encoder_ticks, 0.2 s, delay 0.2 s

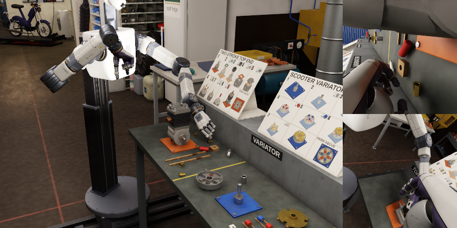R joints 53 71 -19 112 125 -104 -47, 374 -314 393, 0 0 -100, -10 100 0, 47, tips 15 5 125, 15 89 126, 6 44 74, -10 40 66, -21 39 60. L joints 67 3 -98 54 22 -37 18, 719 -37 40, 55 34 -76, -52 85 1, 13, tips 17 -27 107, 18 -67 108, 6 -43 75, -10 -40 66, -21 -39 59. Torso joints 803. Base. Camera 1370 -1501 787, -49 79 -36, 85 52 -1
2645,2853,1832,3320,3466,863,1517,47,15,5,125,15,89,126,6,44,74,-10,40,66,-21,39,60,2807,2086,936,2666,2298,1630,2247,13,17,-27,107,18,-67,108,6,-43,75,-10,-40,66,-21,-39,59,803,0,0,2048

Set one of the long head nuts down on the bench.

2645,2853,1832,3320,3466,862,1517,46,15,4,125,15,89,126,6,43,74,-10,40,66,-21,39,60,2778,2061,936,2604,2274,1666,2254,13,17,-27,107,18,-68,108,6,-43,75,-10,-40,65,-21,-39,59,803,0,0,2048
